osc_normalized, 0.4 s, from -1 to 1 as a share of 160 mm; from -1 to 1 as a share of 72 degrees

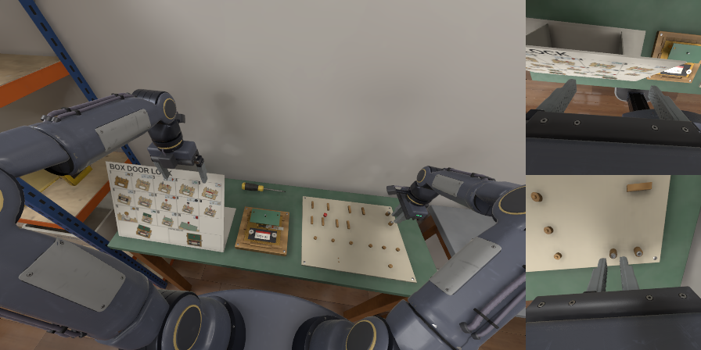R 503 -443 924, 0 0 -100, 100 -1 0, 19. L 404 298 1152, 0 0 -100, 0 -100 0, 110. Base. Camera 51 10 1590, 66 10 -74, 14 -99 0

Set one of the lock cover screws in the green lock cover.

[-0.001, -0.002, -0.023, 0.000, 0.000, 0.000, 0.66, 0.000, 0.000, 0.000, 0.000, 0.000, 0.000, -1.00, 0.000, 0.000, 0.000]
